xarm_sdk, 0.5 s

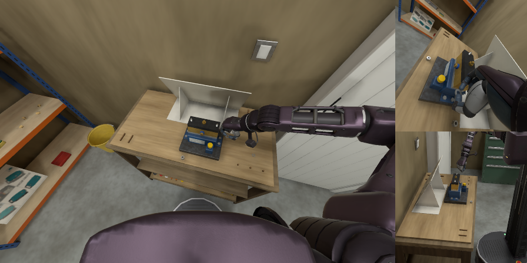R 406 -125 179, 0 0 -100, 59 81 0, 5, tips 15 25 91, 16 47 92, 5 37 55, -8 35 48, -18 34 44. Base. Head 0 57. Camera 120 -3 655, 54 0 -84, 0 -100 0
arm.set_servo_cartesian([405.9, -124.8, 179.1, -180.0, 0.0, 143.8])
arm.set_gripper_position(51)
arm.move_thumb(14.8, 24.6, 90.9)
arm.move_index(15.6, 47.2, 91.9)
arm.move_middle(5.4, 36.9, 54.6)
arm.move_ring(-8.2, 35.3, 48.5)
arm.move_little(-17.8, 34.0, 44.2)
base.move(0.0, 0.0, 0.0)
head.move(0.0, 57.1)

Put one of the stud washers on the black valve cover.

arm.set_servo_cartesian([461.6, -87.0, 208.3, -180.1, 0.3, 144.9])
arm.set_gripper_position(0)
arm.move_thumb(14.4, 26.3, 88.9)
arm.move_index(15.8, 43.3, 90.0)
arm.move_middle(5.3, 36.9, 55.1)
arm.move_ring(-8.3, 34.6, 49.1)
arm.move_little(-17.5, 34.1, 44.1)
base.move(0.0, 0.1, 0.0)
